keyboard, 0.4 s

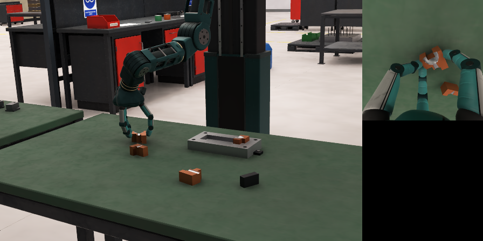R -180 464 1568, 1 100 0, 56 0 -83, 32, tips 0 -9 152, 47 27 154, -8 5 153. Base. Camera 497, -1 26 96, 100 4 0

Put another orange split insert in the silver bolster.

> d3 r55 s29 k7 e10 j5 x15
